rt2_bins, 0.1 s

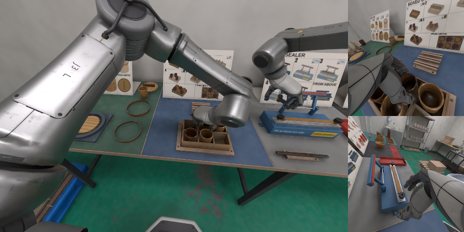R 627 -400 163, 25 -19 -95, -58 -81 1, 68, tips 12 9 134, 25 93 136, 7 93 135, -11 43 71. L 548 -90 74, 27 -19 -94, -60 -80 -1, 66, tips 12 -9 134, 26 -91 136, 7 -91 136, -11 -44 65. Base. Head 6 43. Camera 138 7 496, 72 8 -69, 11 -99 0

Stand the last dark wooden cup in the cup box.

0 128 128 128 128 128 128 90 128 128 128 128 128 128 128 128 128 128 128 128 127 128 136 128 128 128 89 128 127 128 128 128 128 128 128 128 128 128 129 128 128 128 128 128
